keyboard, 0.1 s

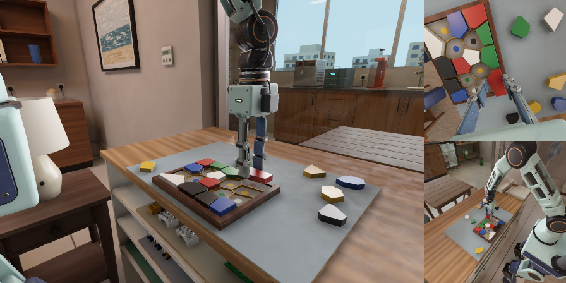R 88 201 473, 0 100 0, 75 0 67, 40. Base. Camera 271, -1 29 96, 100 2 0

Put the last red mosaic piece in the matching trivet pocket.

> f3 x9
